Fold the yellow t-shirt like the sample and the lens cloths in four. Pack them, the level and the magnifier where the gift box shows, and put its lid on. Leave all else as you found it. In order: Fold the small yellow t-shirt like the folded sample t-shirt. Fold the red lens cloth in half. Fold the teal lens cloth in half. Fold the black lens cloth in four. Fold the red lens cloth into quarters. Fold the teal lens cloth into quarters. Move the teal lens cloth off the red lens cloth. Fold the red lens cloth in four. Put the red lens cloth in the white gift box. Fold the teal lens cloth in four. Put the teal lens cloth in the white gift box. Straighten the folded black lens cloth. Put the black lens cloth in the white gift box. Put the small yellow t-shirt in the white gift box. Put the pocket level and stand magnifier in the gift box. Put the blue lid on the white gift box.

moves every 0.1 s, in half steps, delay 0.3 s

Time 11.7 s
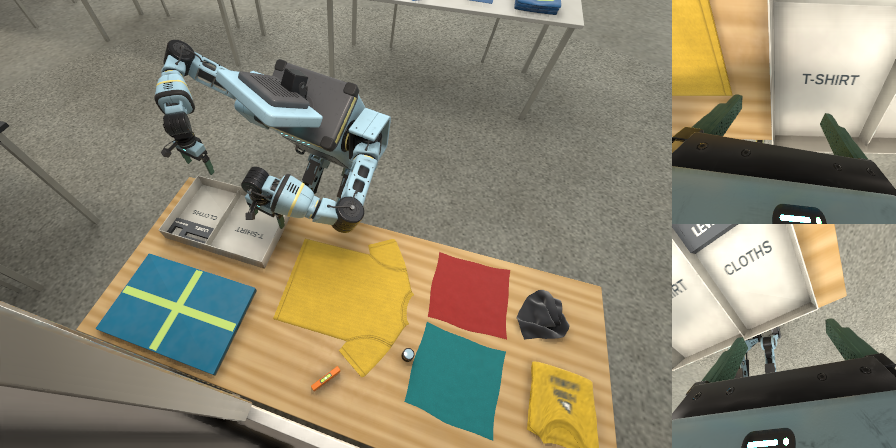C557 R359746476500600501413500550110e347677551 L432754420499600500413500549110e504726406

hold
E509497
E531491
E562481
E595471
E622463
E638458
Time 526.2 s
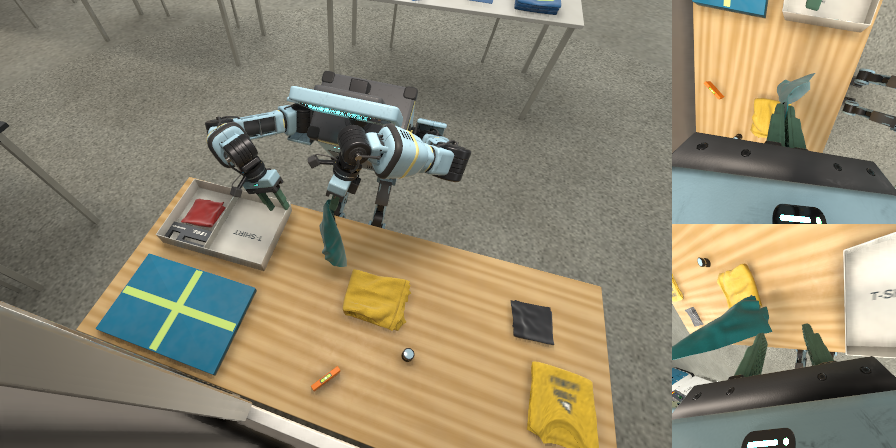C557 R452714402536590476412542522050e395700474 L493691390475596487531521593002e574673414

R497526503483468499500 L496500501499500496500
R496528501483468499500 L496500501
R497526503483468499500 L496500501499500498500
R497526503483468499500 L496500501499500498500
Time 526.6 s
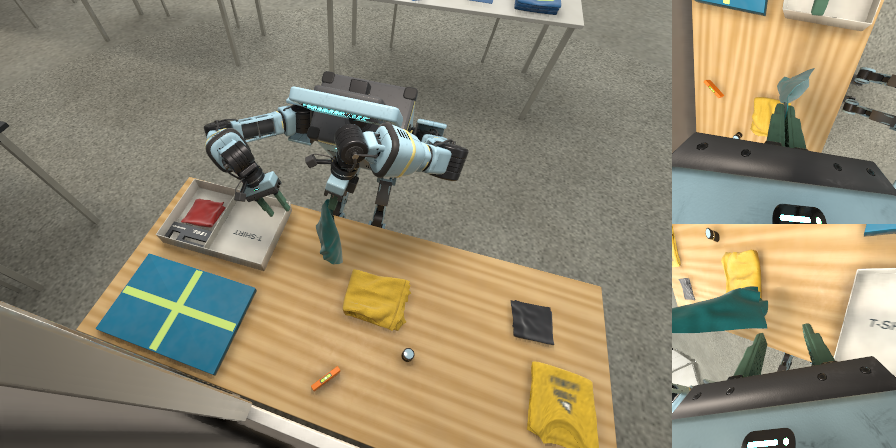C557 R451720403544586475410543491051e391708477 L493691390477596486530520593002e572673415

R497526503483470499504 L496500501497500497500
R499526503483470499500
R499526503481470500500 L498500501499498498500
R500526500478472499500e490522514
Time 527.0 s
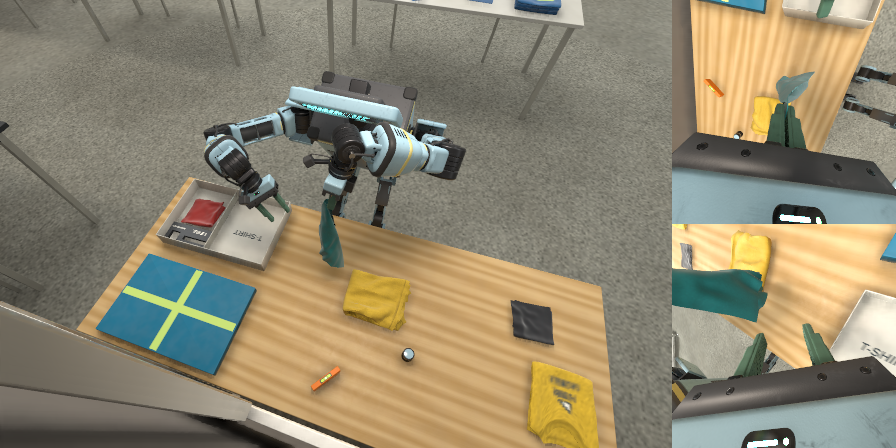C557 R450725403550583475415541467051e389713478 L492691390479597486531520593002e571672415

R502526499476472497500
R504526501476474497500
R504526501475474496500
R504526499475474496503
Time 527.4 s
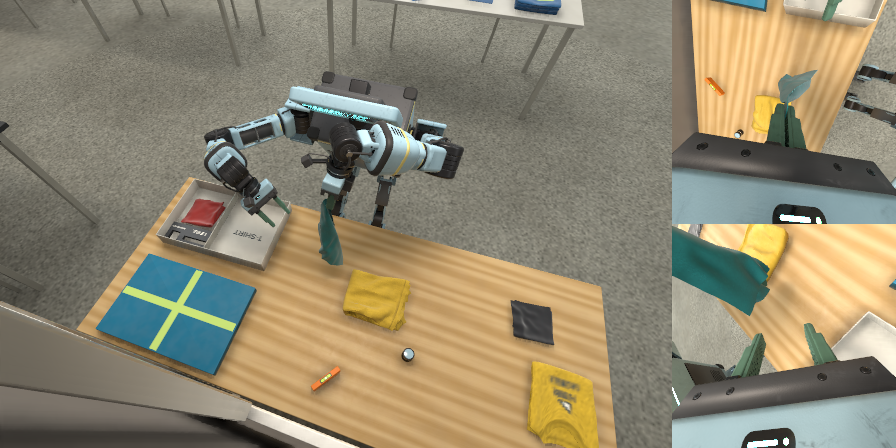C557 R450732404557578475427534440055e387720481 L492691390480597485530520593002e570672415

R504526501475476496500
R504526501473476496494
R503526501474474498500
R504526501476474497500
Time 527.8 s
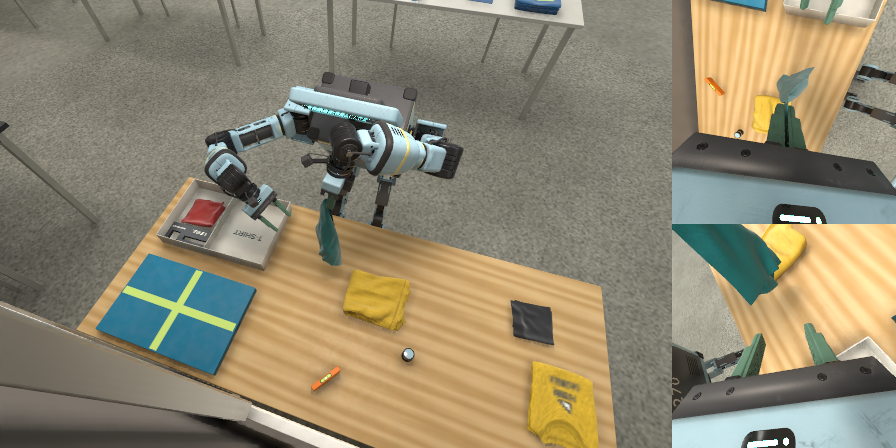C557 R451738404564572474442523421058e385727484 L491691390480597485530521593002e570672415

R504524501476476497500
R503520501480480496500
R503514501487484498500
R500508500493492498500
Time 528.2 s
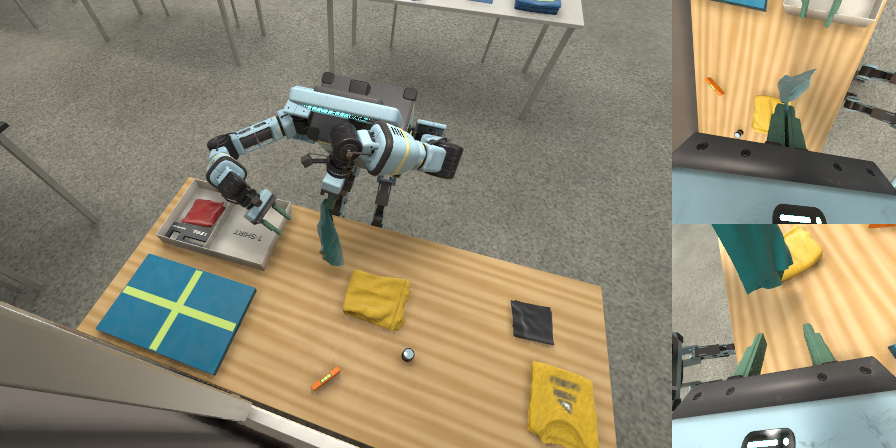C557 R452742404570566473457509410052e385732486 L492691390480597485530521593002e570672415

hold
R500500500
hold
hold
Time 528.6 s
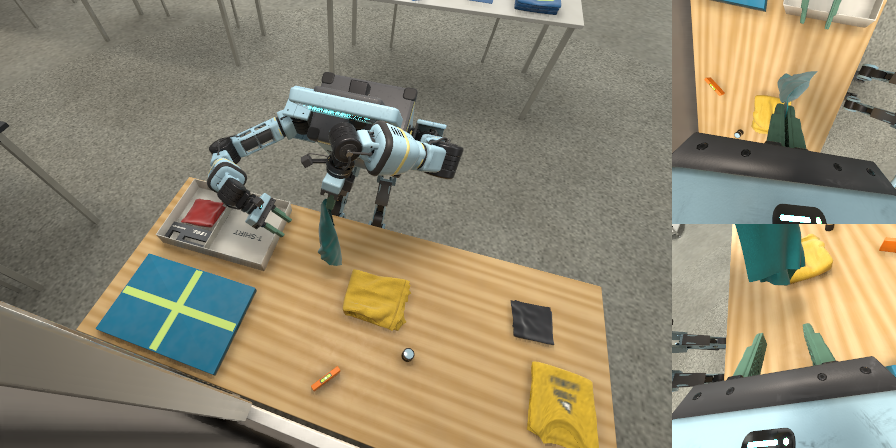C557 R453746404575561475469500405052e385737487 L492691390480597485530521593002e570672415

hold
hold
hold
hold
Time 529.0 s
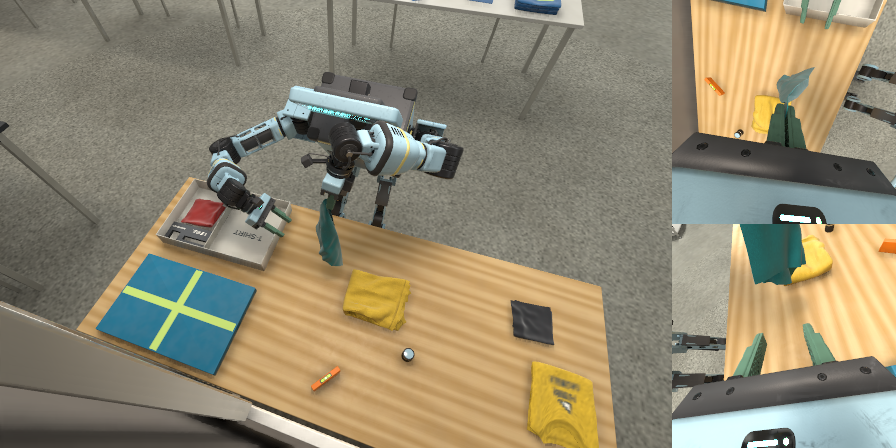C557 R453746404575561475468500405052e385737487 L492691390480597485530521593002e570672415

hold
hold
hold
hold
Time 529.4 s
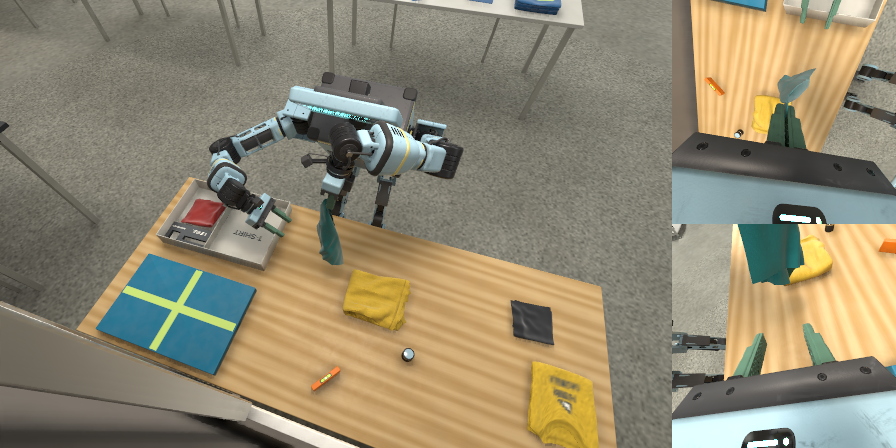C557 R453746404575561475468500405052e385737487 L492691390480597485530521593002e570672415

hold
hold
hold
hold
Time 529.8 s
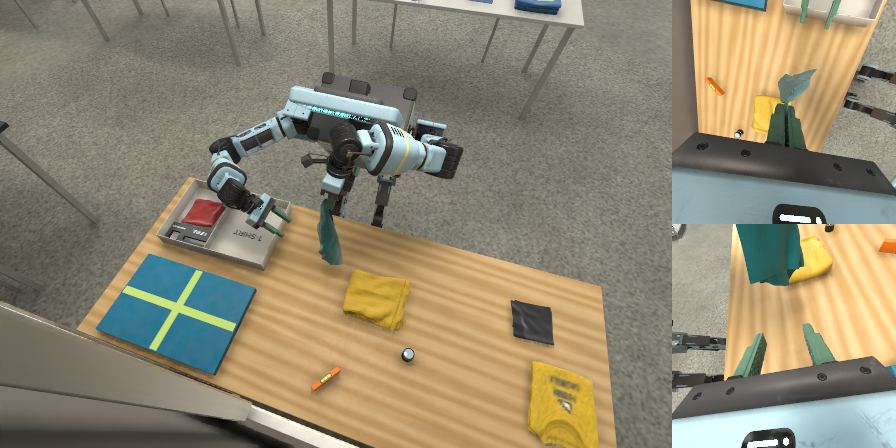C557 R453746404575561475468500405052e385737487 L492691390480597485530521593002e570672415

hold
hold
hold
R505498503498506501500e496492512
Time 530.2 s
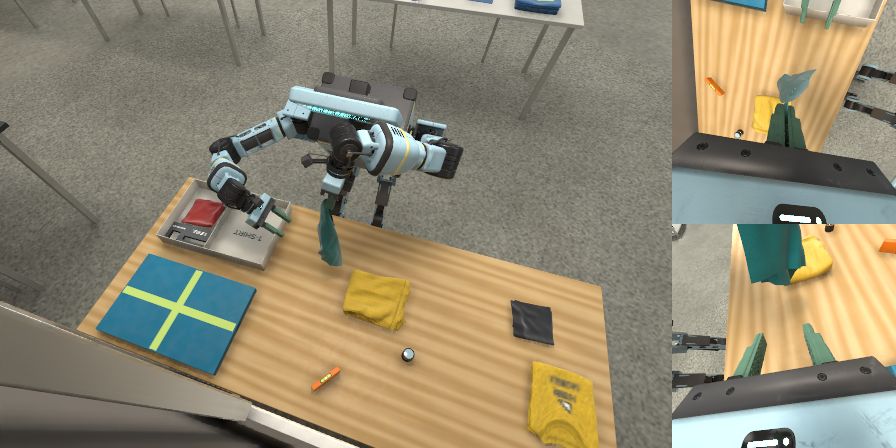C557 R453746404575561475468500405052e385737487 L492691390480597485530521593002e570672415

R511496507497514499503
R516492511496524495500
R521490514497530492494
R523486513495532491500
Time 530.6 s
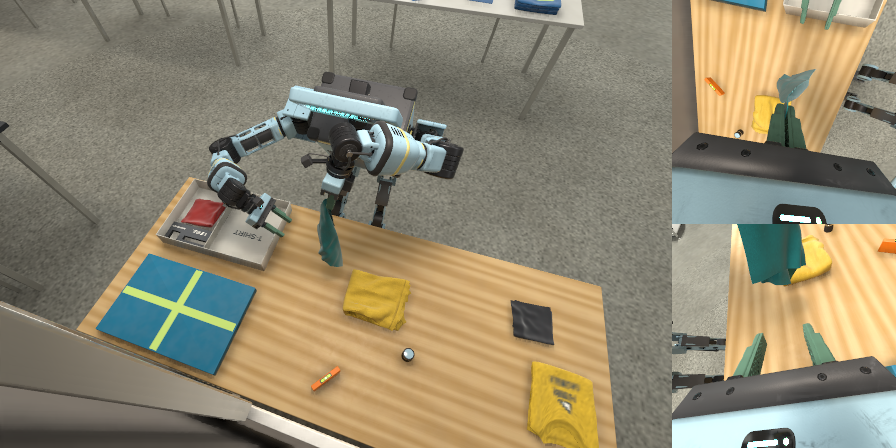C557 R453746404574561473467499406052e385736488 L491691390480597485530521593002e570672415

R524488515495532491500
R524488515495532491500
R523488513495532491500
R530490509496532493500
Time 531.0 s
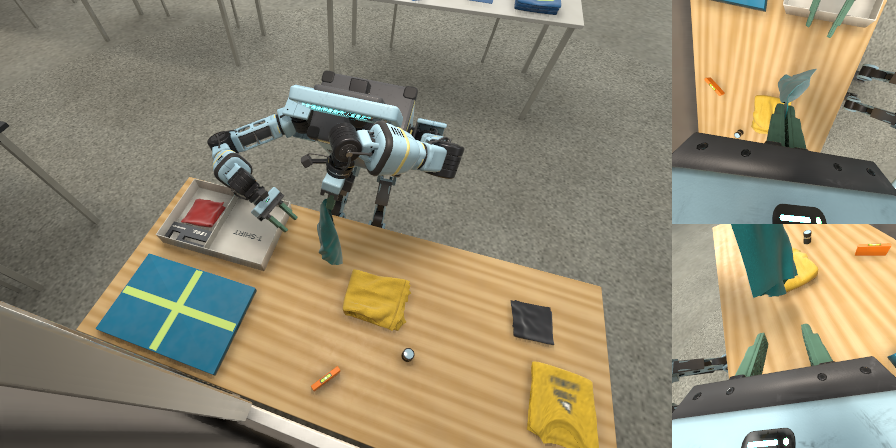C557 R458743407569556454445499416048e381734497 L491691390480597485530521593002e570672415

R537492503494530494497
R542492494491530492500
R546492491491532492500e518510452
R543492490494530494500
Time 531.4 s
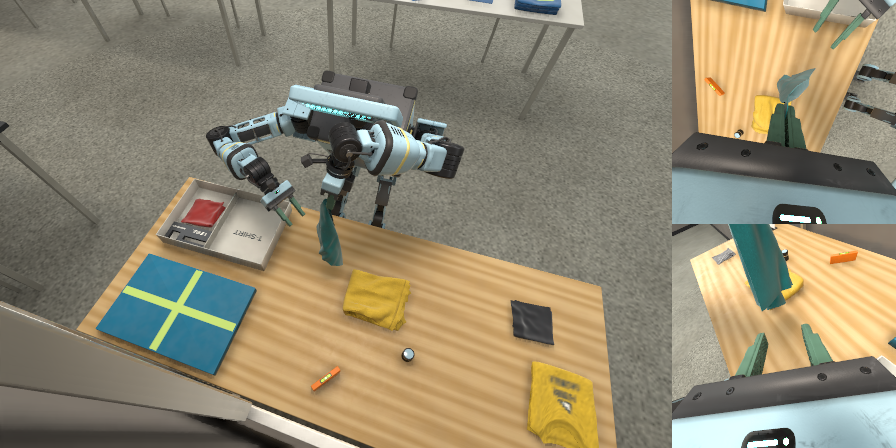C557 R463741410560551438428499430048e380733499 L491691390480597485530521593002e570672415

R539494485494528494500
R532506470494518496500
R528518457
R520520460500500500503
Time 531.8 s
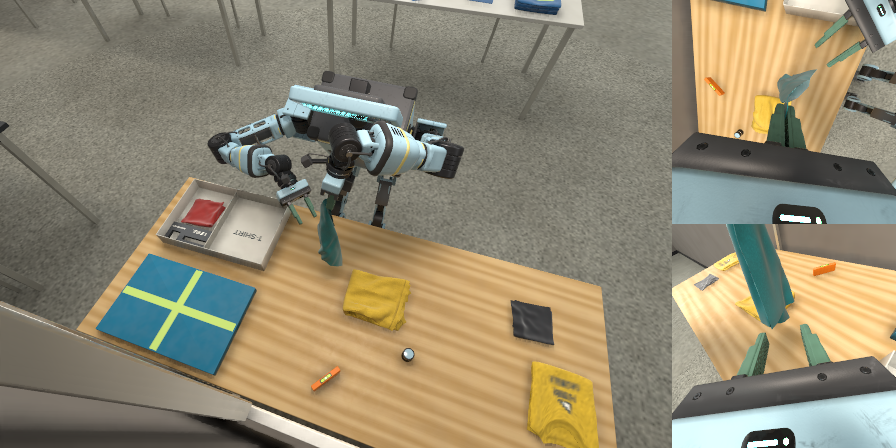C557 R474739408545543421413499450045e386737486 L492691390480597485530521593002e570672415

R513516470
R506506485500500500496
hold
hold
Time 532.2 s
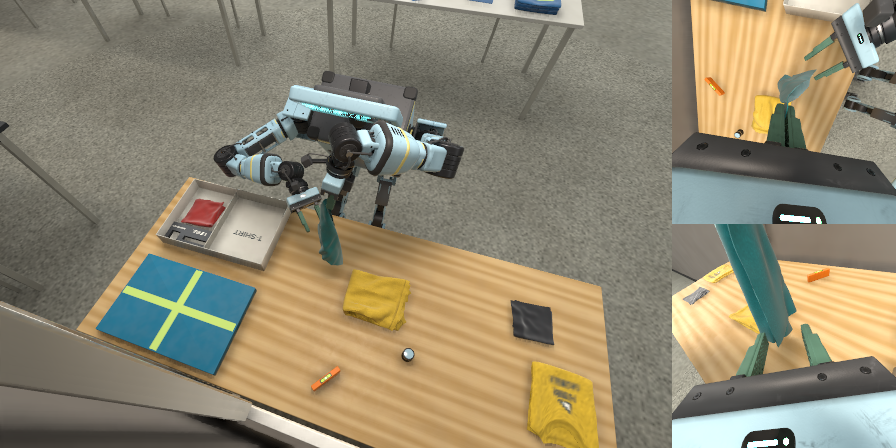C557 R480742400541541419411500455048e391741478 L492691390480597485530521593002e570672415

R500500500
hold
hold
hold
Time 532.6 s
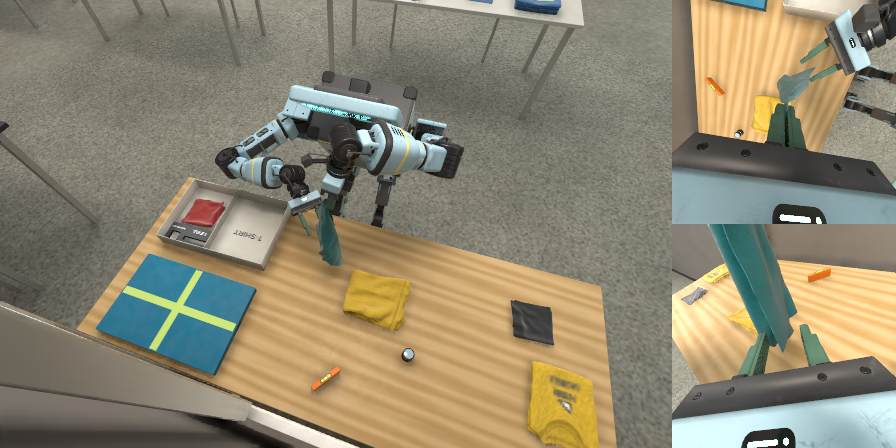C557 R480742399541541419411500455044e391742478 L491691390480597485530521593002e570672415

hold
hold
hold
R504502499500500500487
R508502499500500500460
R506502500500500500461
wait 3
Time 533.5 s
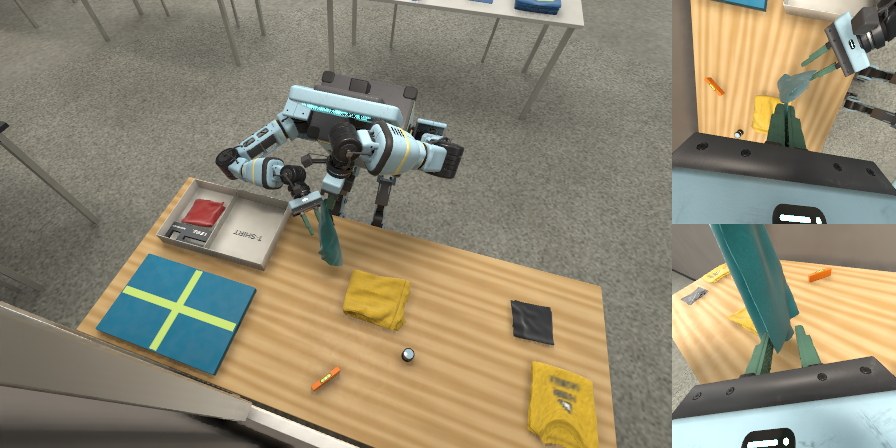C557 R481743399541541419411500455024e392742477 L492691390480597485530521593002e570672415

hold
hold
hold
hold
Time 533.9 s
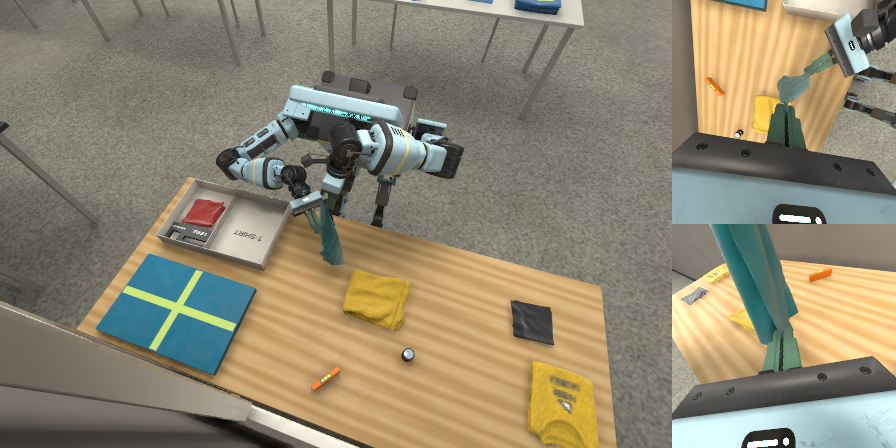C557 R481743399541541419411500455002e392742477 L492691390480597485530521593002e570672415

hold
hold
hold
hold
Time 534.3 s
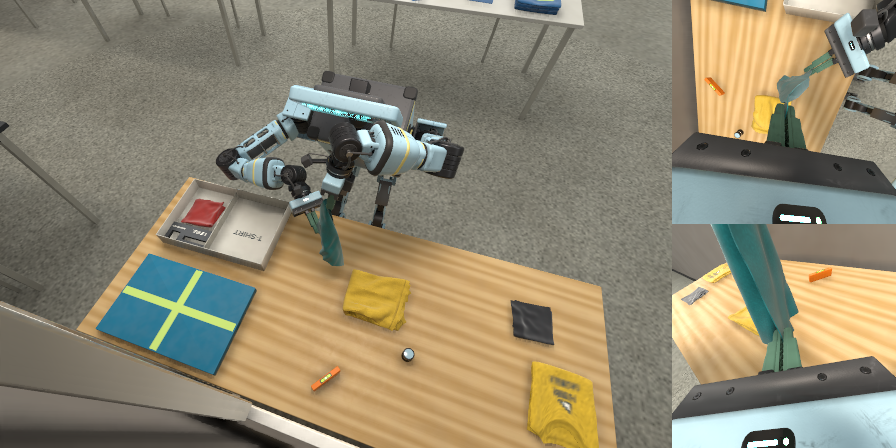C557 R481743399541541419411500455002e392742477 L492691390480597485530521593002e570672415

hold
hold
R497496503503498503500 L503502503
R492492507506494506500 L506504504
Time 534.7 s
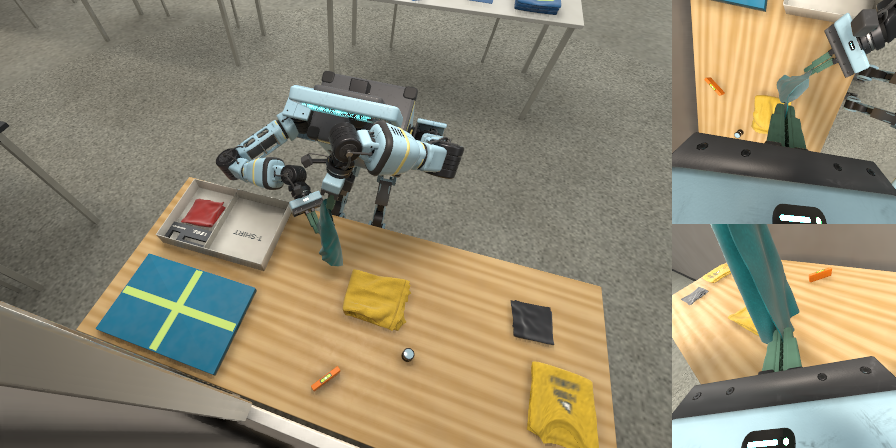C557 R481743399541541419411500455002e392742477 L492691390480597485530521593002e570672415

R487486513512488511500 L511506507502500499500
R482482516515484514500 L514508510503500497500
R480480517515484514500 L514510510
R481480519515484514500 L514510510501500497500
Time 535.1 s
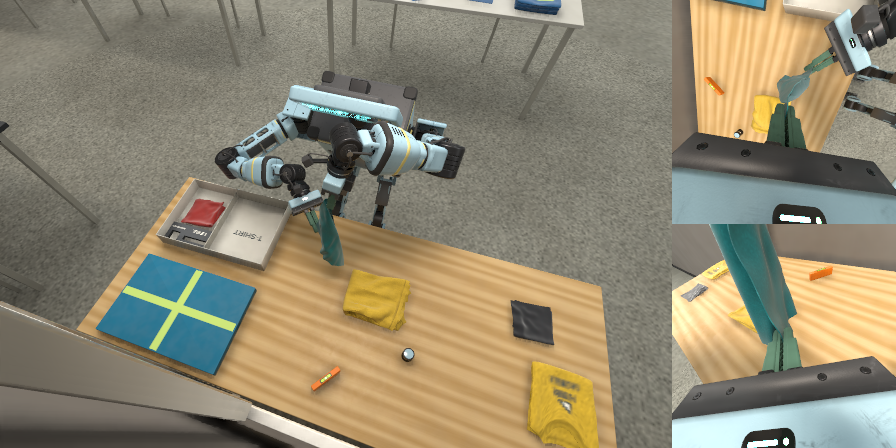C557 R480742400542545421412498452002e390737478 L492692391480597485530520593002e572672415

R481480519518484515500 L516510510503500497500
R480480517518484515500e495456504 L516510511
R480482517517484513500 L515510512503500497500
R481482519515484514500 L514510510
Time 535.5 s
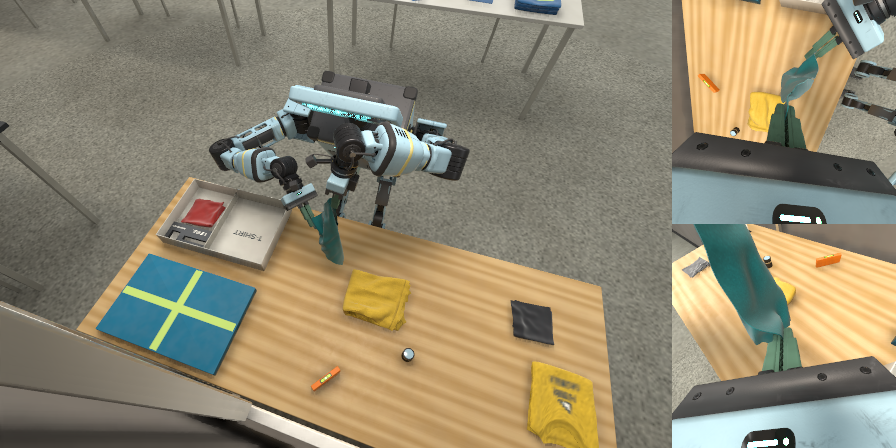C557 R476738403545557431418496443002e388730479 L495693393482597486531519593002e574672414

R479480520516484516500 L514510510
R479480520516484516500 L514510510503500497500
R481480519515484514500 L516510510
R481480519516484516500 L514512510503500497500
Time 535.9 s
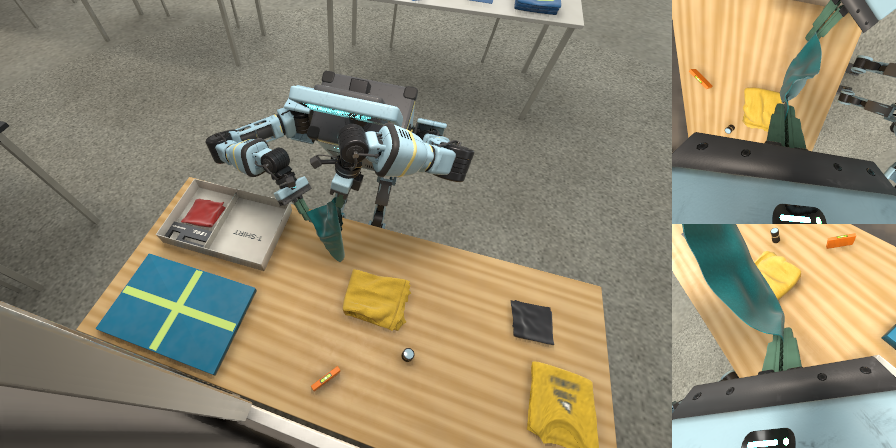C557 R472734407546570445426495433002e387722480 L499696395484598488531516594002e577673413

R484480520515486518500 L513512513
R487478519513486519500 L511516515503500497500e513498502
R487478519513486519500 L509516516503500497500
R487478519511486520500 L509516516503500495500
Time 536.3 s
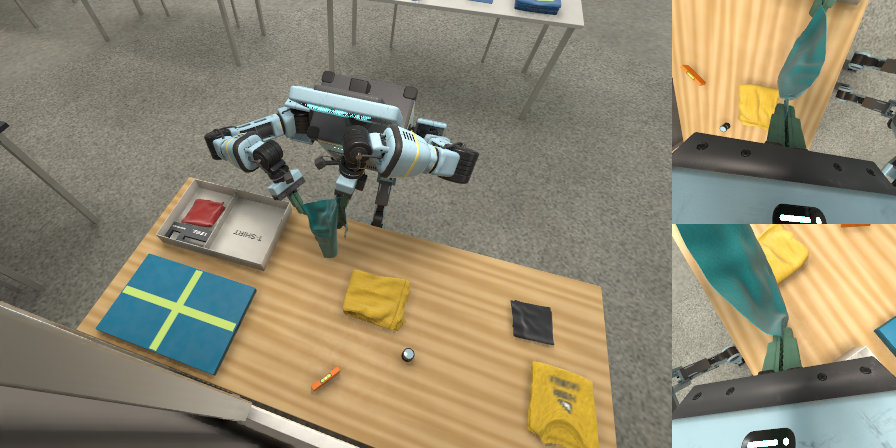C557 R467730412543581459435495424002e389716478 L502698397486599490531514594002e580674413

R487476519511486520500 L511518513503500495500
R487476519511486520500 L511518513503500497500
R487478519511486522500 L511516515505500496500
R485478520511486522500 L509516516
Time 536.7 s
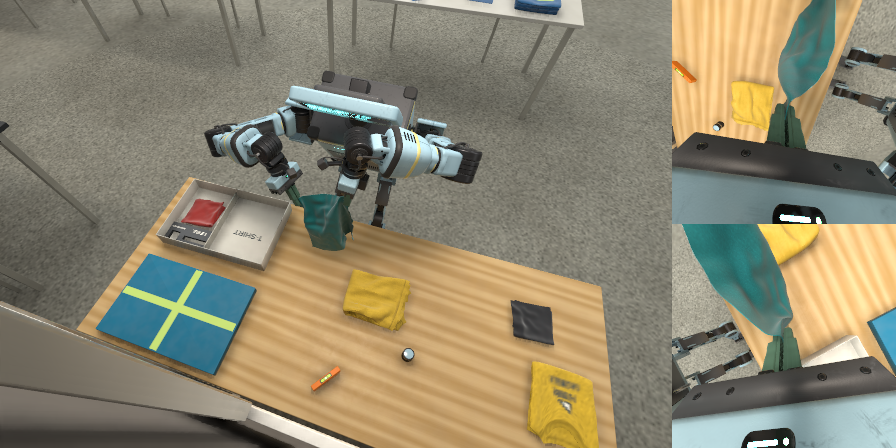C557 R464724416532590472446494416002e393708474 L504702401489599492531511594002e583675412

R485476520511486520500e516466492 L509516516503500497500
R487476519511486520500e516456499 L511516513503500495500
R485476518511486522500e516448505 L511516513503500495500
R485476518511488520500e518450504 L511516513503500497500
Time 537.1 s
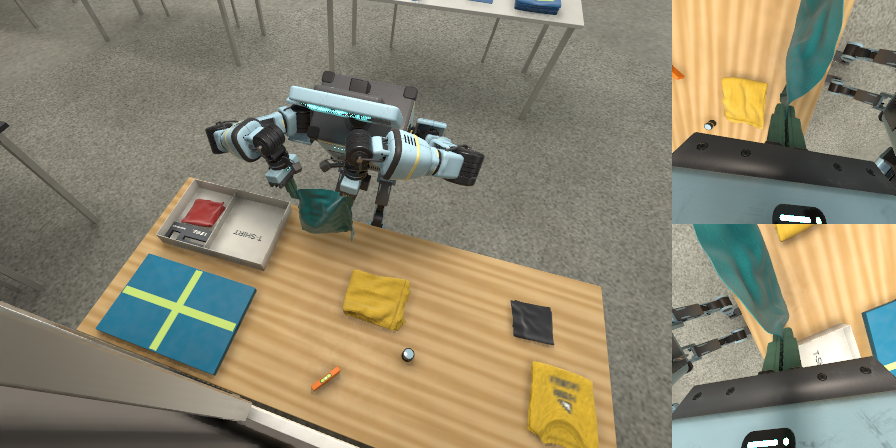C557 R461719420522596482455494411002e395703472 L506706404491599495532508595002e584676412

R490480514509490516500e515460506 L508514512503500497500
R493486511506492511500e512470504 L505510509503500497500
R496492506502496506500e504486505 L502506506
R499498503501498502500
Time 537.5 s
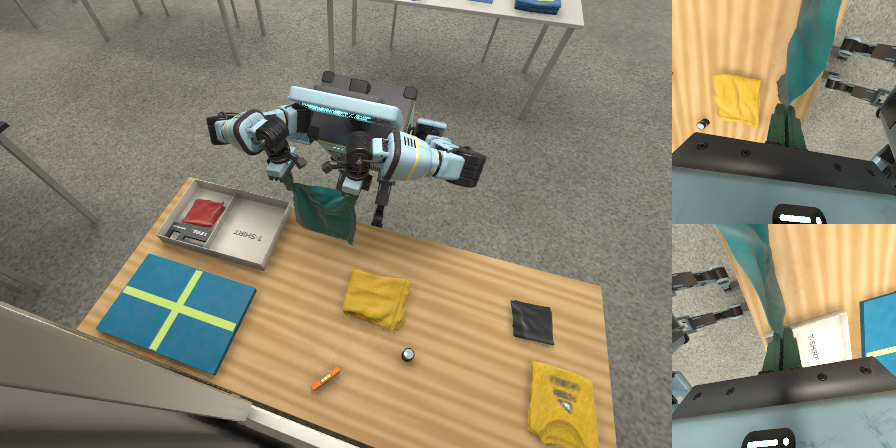C557 R458714424508599492465495406002e399693472 L509709407494600497532505595002e586677411

R500500500
hold
hold
hold
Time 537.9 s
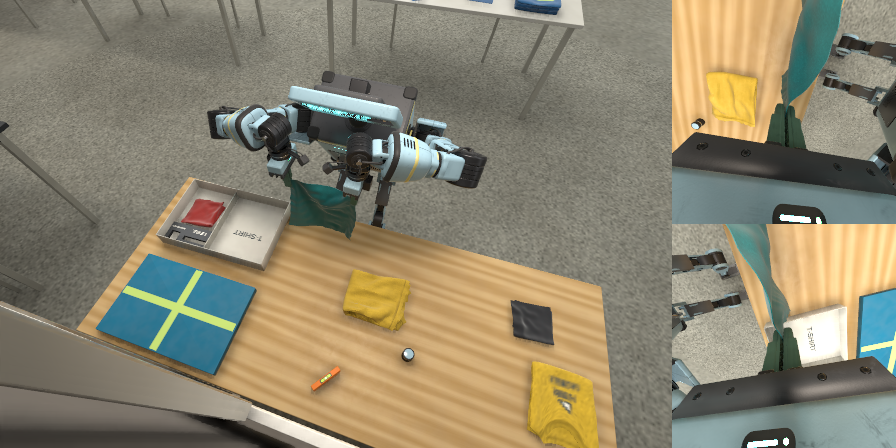C557 R457712426503600495469496405002e401689473 L509711408496600498532503595002e586677411

hold
hold
hold
hold
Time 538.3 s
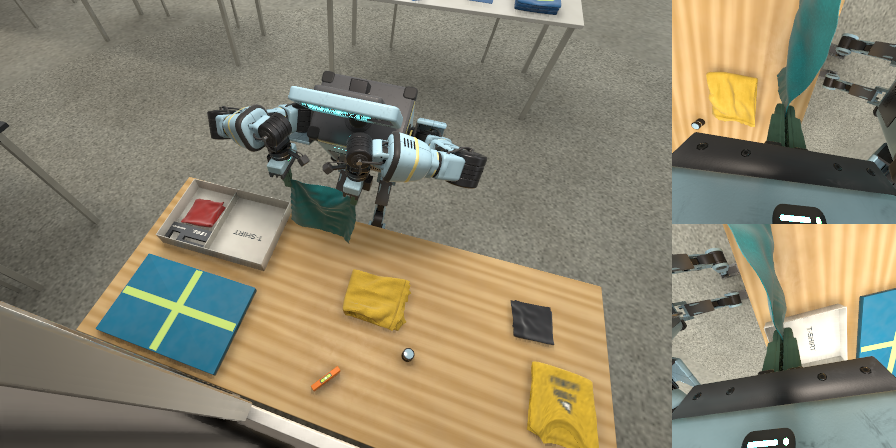C557 R457712426503600495469496405002e401689473 L509711408496600498532503595002e586677411

hold
hold
hold
hold
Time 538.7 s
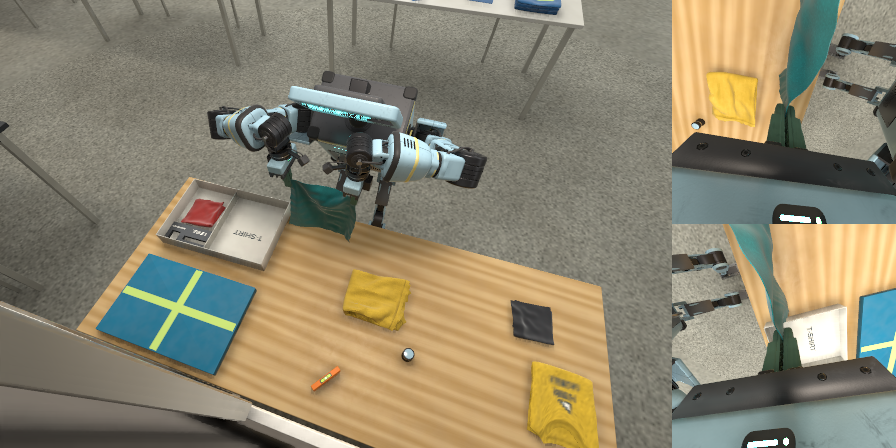C557 R457712426503600495469496405002e401689473 L509711408496600498532503595002e586677411

hold
hold
hold
hold
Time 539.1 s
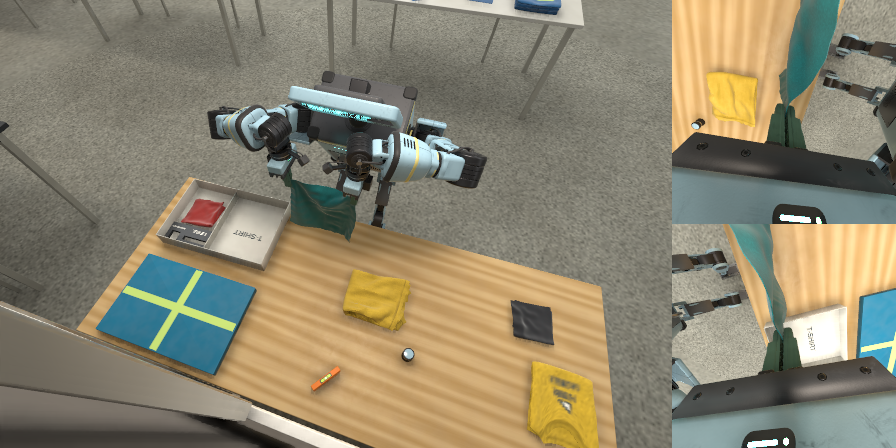C557 R457712426503600495469496405002e401689473 L509711408496600498532503595002e586677411

hold
hold
hold
hold
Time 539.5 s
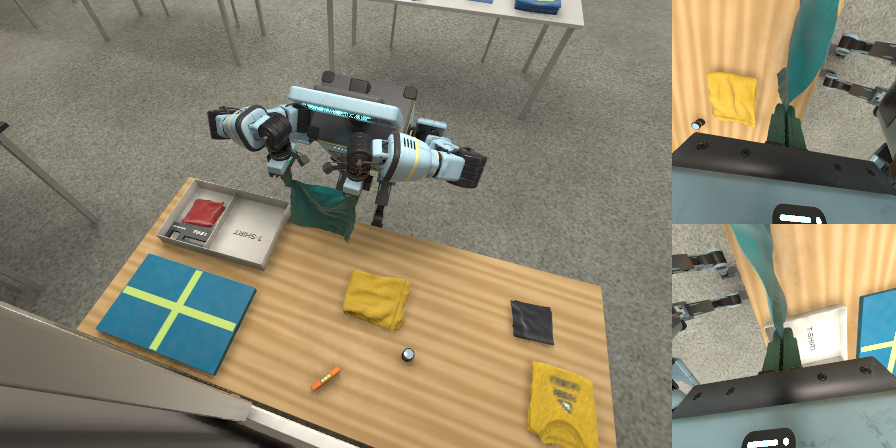C557 R457712426503600495469496405002e401689473 L509711408496600498532503595002e586677411

hold
R499508504 L503506503
R499518511503500501500 L505516509
R501526516504500501500 L508528516501500497500
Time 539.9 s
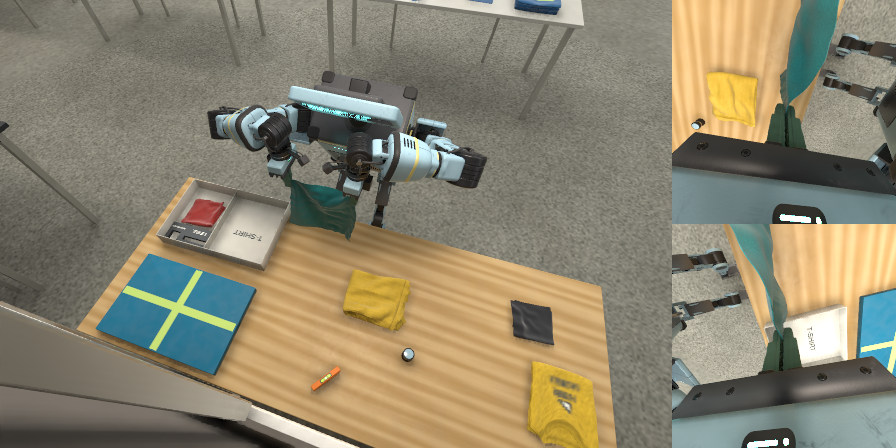C557 R457712426503600495469496405002e401689473 L509711408496600498532503595002e586677411

R502532520504500501500 L511534520503500497500
R501536523504500501500 L511536520503500497500
R502538520506500500500 L509536516503498497500e511508496
R500538506506500500500 L504538507506500498500e507510496
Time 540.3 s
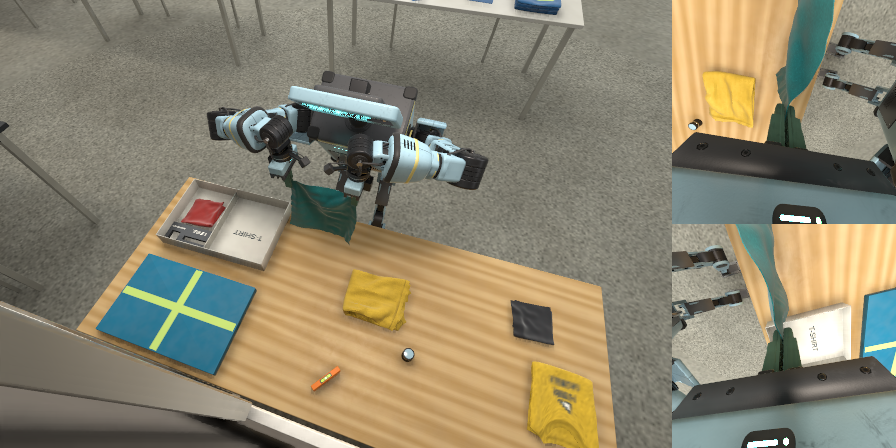C557 R457716428503600497469498405002e399692474 L511715411497600498532502595002e588679410

R498542494 L501540496506500498500
R496542489504500499500 L496542489504500499500
R496540487506500498500e496518495 L496540487504500499500
R494534481e500512494 L494534481504500499500
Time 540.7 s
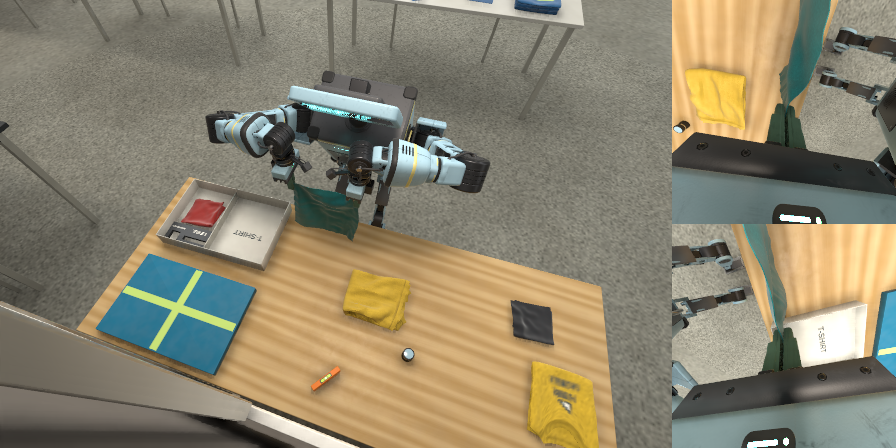C557 R457724431502600500468501405002e397695474 L512722413498600501531500595002e589681409

R491530473504500499500 L491530473504500499500
R490528470504500499500 L491530472504500499500
R490528470504500499500 L490528470504500499500
R490528470504500499500 L490526470504500499500
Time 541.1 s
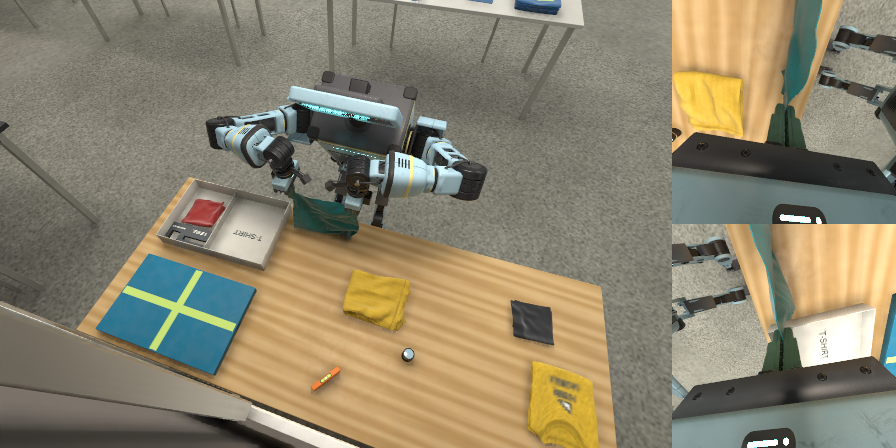C557 R456732428503600503468504405002e396699473 L511731410500600504531496595002e588685407

R490528470504500499500 L492528469504500499500
R490528470504500499500 L492528469504500499500
R490528470 L491528472504500499500
R490528470502500499500 L490528470e485512494
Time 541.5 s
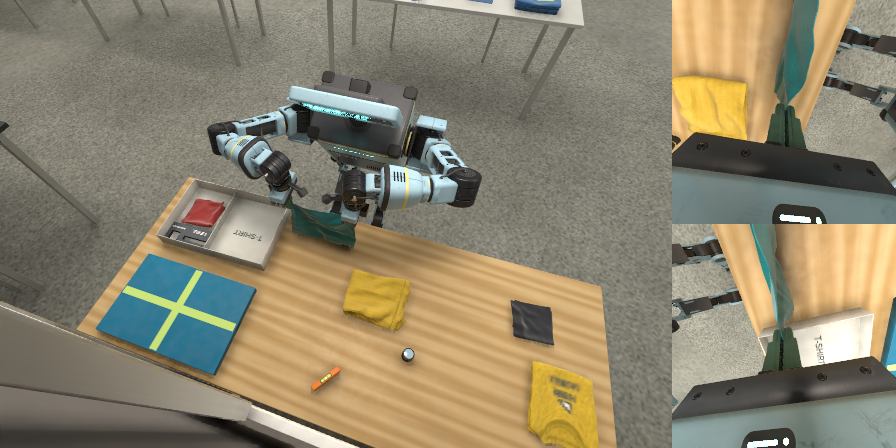C557 R454739421505600507468508405002e398704469 L509738402501600508531492595002e585691404

R489526468 L489528468
R489524468 L489524468
R489524466 L489526468
R489526466498500501500 L489526466
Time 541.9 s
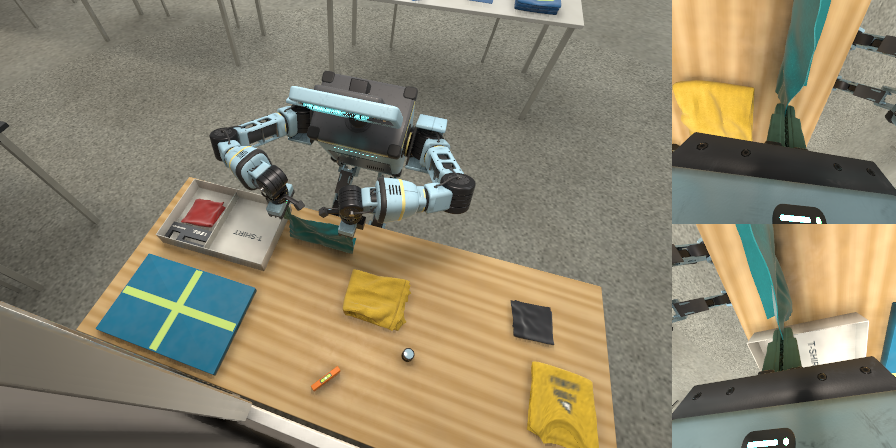C557 R452745415505599509469510406002e399707467 L507743397502599510531490594002e582694402

R491526465e510504491 L489524466498500501500
R491524467498500501500e511504488 L489524468
R489522468 L489524468
R491520473 L491520473
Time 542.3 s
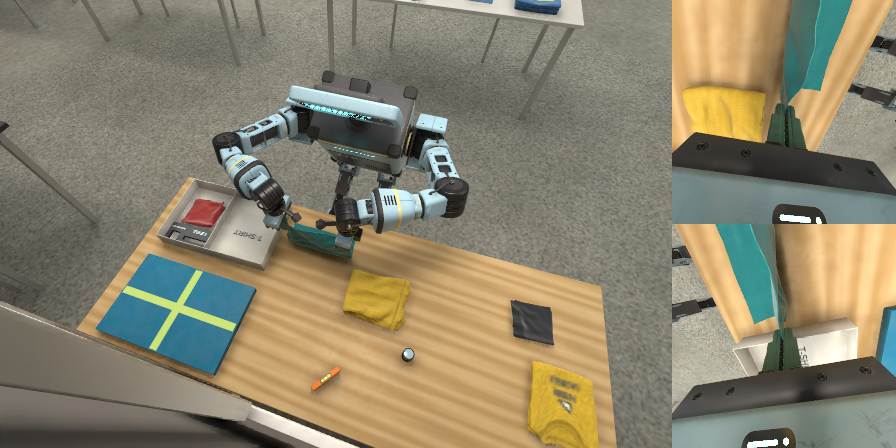C557 R449750408505599509469510406002e401710464 L504749389502600510531490594002e579698401

R494516481498500501500 L494516481
R497508491 L497508491498500501500
L499502498
hold
